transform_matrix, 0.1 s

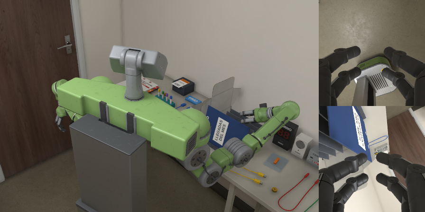R 624 -231 285, 18 78 -60, -83 45 33, 12, tips 18 -14 146, 18 14 147, -18 14 146, -18 -14 147. L 234 621 107, 0 0 -100, 90 -44 0, 33, tips 18 25 147, 18 -25 147, -18 -25 147, -18 25 147. Base. Camera -698 -557 1198, 71 44 -55, 54 -84 2
right matrix: -0.527 -0.830 0.183 0.624 -0.435 0.448 0.781 -0.231 -0.730 0.332 -0.597 0.285; gripper: 0.012; thumb: 0.018 -0.014 0.146; index: 0.018 0.014 0.147; middle: -0.018 0.014 0.146; ring: -0.018 -0.014 0.147
left matrix: 0.441 0.897 -0.001 0.234 0.897 -0.441 0.000 0.621 0.000 -0.001 -1.000 0.107; gripper: 0.033; thumb: 0.018 0.025 0.147; index: 0.018 -0.025 0.147; middle: -0.018 -0.025 0.147; ring: -0.018 0.025 0.147
base: 0.000 0.000 0.000

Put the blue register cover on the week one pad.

right matrix: -0.443 -0.885 0.140 0.633 -0.522 0.382 0.763 -0.260 -0.729 0.265 -0.631 0.278; middle: -0.018 0.014 0.147
left matrix: 0.441 0.897 -0.001 0.234 0.897 -0.441 0.000 0.621 -0.001 -0.001 -1.000 0.106; gripper: 0.034
